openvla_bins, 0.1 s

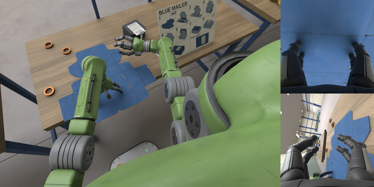R -119 -268 762, -96 -11 25, 22 23 95, 52, tips 18 -34 147, 18 34 147, -18 34 147, -18 -34 147. L -183 8 754, -1 45 89, -88 42 -22, 126, tips 18 75 146, 18 -77 145, -18 -76 146, -18 74 146. Base. Camera 1488, 0 -46 -89

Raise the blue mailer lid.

128 128 128 128 128 128 106 128 128 128 128 128 128 128 128 128 128 128 128 123 134 125 128 128 128 243 128 128 128 128 128 128 128 128 128 128 128 128 128 128 128
